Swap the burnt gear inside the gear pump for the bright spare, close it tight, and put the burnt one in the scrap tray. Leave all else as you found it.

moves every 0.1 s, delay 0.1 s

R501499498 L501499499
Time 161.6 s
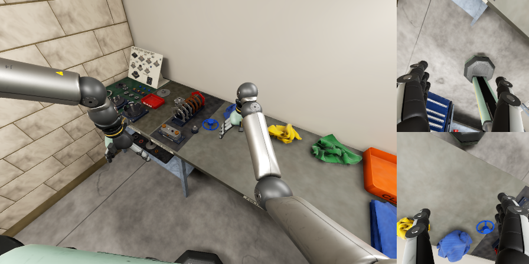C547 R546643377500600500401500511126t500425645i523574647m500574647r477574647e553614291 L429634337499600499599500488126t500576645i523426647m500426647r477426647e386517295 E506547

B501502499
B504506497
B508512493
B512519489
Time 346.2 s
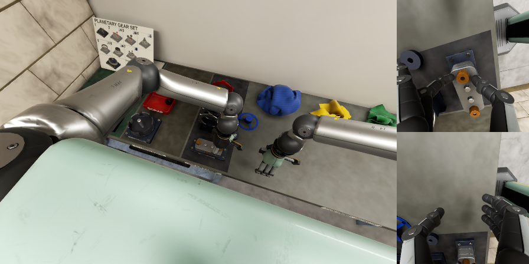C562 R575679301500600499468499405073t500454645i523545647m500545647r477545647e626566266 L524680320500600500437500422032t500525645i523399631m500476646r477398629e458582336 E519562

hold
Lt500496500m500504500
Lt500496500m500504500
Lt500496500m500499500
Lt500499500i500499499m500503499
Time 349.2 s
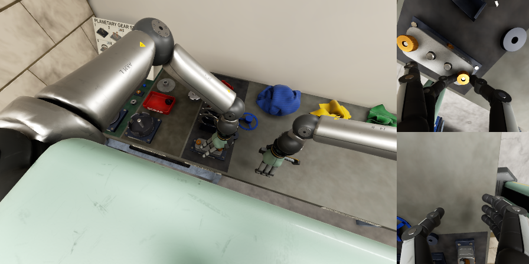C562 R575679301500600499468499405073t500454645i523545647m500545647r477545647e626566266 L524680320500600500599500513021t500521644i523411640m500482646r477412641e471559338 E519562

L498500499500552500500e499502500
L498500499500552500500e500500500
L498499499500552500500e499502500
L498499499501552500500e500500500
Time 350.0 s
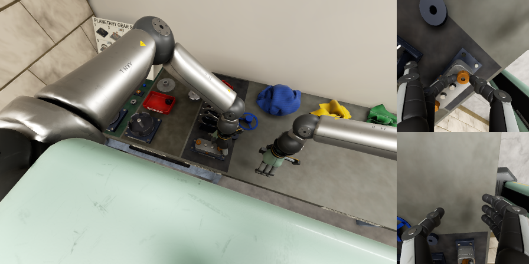C562 R575679301500600499468499405073t500454645i523545647m500545647r477545647e626566266 L525680320500600500521500402021t500521644i523411640m500482646r477413641e472557338 E519562

hold
hold
L498499499500499499500t500495498m500507498
L498499499500497499500t500498499m500502499r500499500
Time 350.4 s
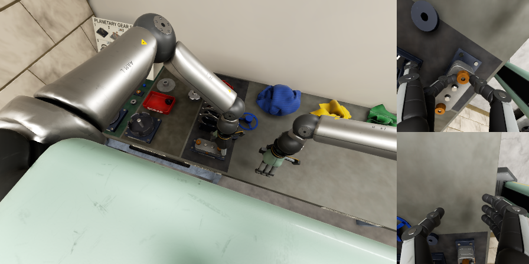C562 R575679301500600499468499405073t500454645i523545647m500545647r477545647e626566266 L524680320500600500515500401021t500520644i523411640m500482646r477413641e473557338 E519562

L498498499500491500500t500501500m500499500
L498498499500484500500
L499497499500471500500t500501500
L499496499500459500500t500501500m500499500r500501501
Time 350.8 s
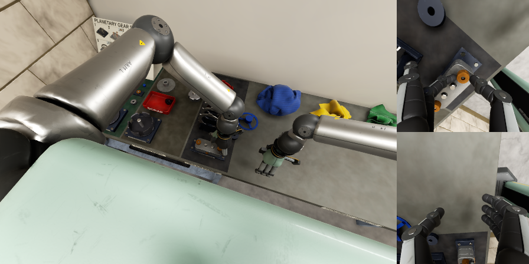C562 R575679301500600499468499405073t500454645i523545647m500545647r477545647e626566266 L524679320500600500540500408024t500522644i523411640m500480646r477413641e471559339 E519562

L499496500500451500500t500503500m500498500r500500501
L499497500500446500500r500501501
L499498500500444500500i500495496m500498500r500495496
L499499499500444500500i500491494m500498500r500494496
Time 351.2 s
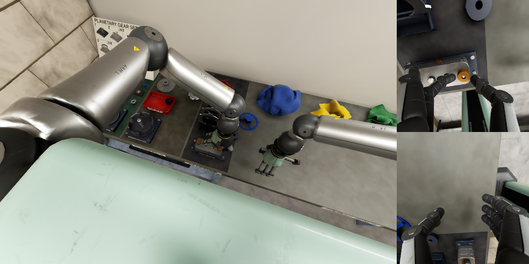C562 R575679301500600499468499405073t500454645i523545647m500545647r477545647e626566266 L525678320500600500589500454028t500524645i523411640m500479646r477413641e467564339 E519562

L499499499500444499500t500501500r500488491
L499499499500443499500
L499499500500442500500m500499500r500494495
L499500500500442500500i500496497r500496496
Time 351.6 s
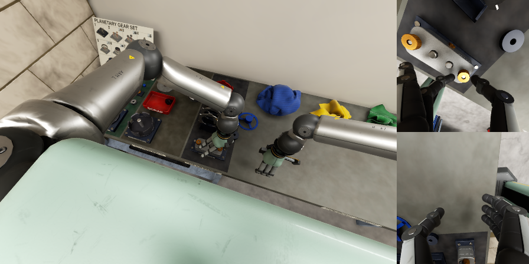C562 R575679301500600499468499405073t500454645i523545647m500545647r477545647e626566266 L525678320500600500593500536031t500525645i523405636m500477646r477403634e462571339 E519562

L499500500500444500500i500496497r500496497
L499499499499443500500i500496497e499504499
L499499498499443500500i500496496e501500500
L500499499500444500500i500496496e502498500
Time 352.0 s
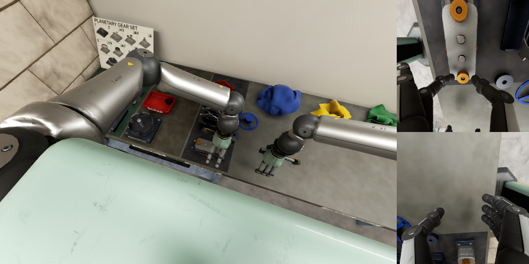C562 R575679301500600499468499405073t500454645i523545647m500545647r477545647e627566266 L525678320500600500524500597031t500525645i523401632m500476646r477401633e460577338 E519562

L499500499500443500500r500496496e500502499
L499499499500442500500e501498500
L498500499500443500500e499502500
L499499500500443499500r500497498e501500500
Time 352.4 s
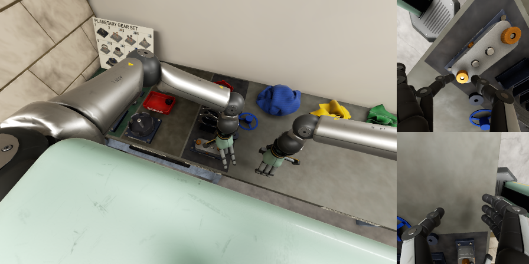C562 R575679301500600499468499405073t500454645i523545647m500545647r477545647e626567266 L524678320500600500452500588031t500525645i523398629m500476646r477401632e460577338 E519562

L499499499499443500500e499501500
L499498499500443500500r500496496e501498500
L499501498500442500500r500498498e500503499
L500501499500442499500e501499500
